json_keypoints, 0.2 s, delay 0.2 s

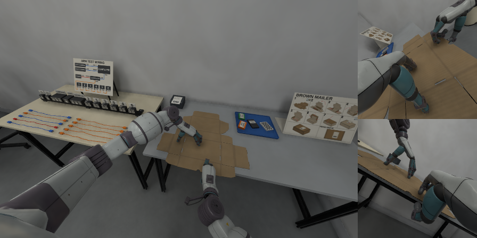R 558 -47 -9, 59 0 -81, 81 0 59, 16, tips 24 33 133, 25 84 135, 9 54 93. L 723 88 20, 1 -4 -100, -3 100 -4, 119, tips 21 14 152, 30 -130 154, 6 -130 155. Base. Camera 165 21 719, 73 18 -66, 24 -97 0
{"right": {"points": [487.9, -47.5, 87.7, 543.8, -46.9, -20.0, 573.2, -47.0, 1.4], "thumb": [23.8, 32.6, 133.0], "index": [25.4, 84.4, 135.1], "middle": [8.5, 54.2, 93.1]}, "left": {"points": [721.9, 92.6, 140.1, 720.9, 157.7, 17.7, 725.7, 18.8, 22.7], "thumb": [21.4, 14.0, 151.8], "index": [29.9, -129.7, 153.6], "middle": [6.1, -129.6, 154.9]}, "base": [0.0, 0.0, 0.000]}

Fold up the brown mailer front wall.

{"right": {"points": [510.2, -47.8, 95.7, 565.6, -47.2, -12.2, 595.1, -47.2, 9.1], "index": [25.9, 83.8, 135.1], "middle": [8.5, 54.2, 93.5]}, "left": {"points": [723.6, 87.8, 124.4, 720.2, 157.7, 4.7, 725.6, 18.9, 4.1], "thumb": [21.5, 11.4, 152.6], "index": [29.9, -129.6, 153.6], "middle": [3.2, -134.4, 155.0]}}
